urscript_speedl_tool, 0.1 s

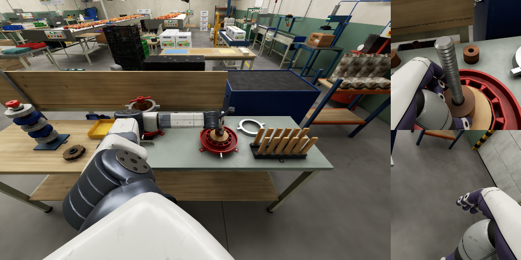R 612 99 -122, 0 100 0, 76 0 65, 96, tips 15 -12 123, 21 106 124, 4 106 125, -13 107 122, -28 104 102. L 140 530 586, 46 88 12, 26 0 -97, 30, tips 15 -15 124, 15 -74 125, 7 -45 63, -10 -43 56, -22 -42 51. Head 50 43. Camera 648, 0 68 74, 100 0 0

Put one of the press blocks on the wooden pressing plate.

speedl(in_tool([0.000, 0.000, 0.000, 0.00, 0.00, 0.00]), a=5) # right
rq_move(0) # right
set_thumb([0.000, 0.000, 0.000]) # right
set_index([0.000, 0.000, 0.000]) # right
set_middle([0.000, 0.000, 0.000]) # right
set_ring([0.000, 0.000, 0.000]) # right
set_little([0.000, 0.000, 0.000]) # right
speedl(in_tool([0.005, -0.005, -0.004, 0.00, 0.00, 0.00]), a=5) # left
rq_move(211) # left
set_thumb([0.000, 0.066, 0.005]) # left
set_index([-0.005, -0.066, 0.010]) # left
set_middle([0.000, 0.000, 0.000]) # left
set_ring([0.000, 0.000, 0.000]) # left
set_little([0.000, 0.000, 0.000]) # left
set_head([0.00, 0.00])
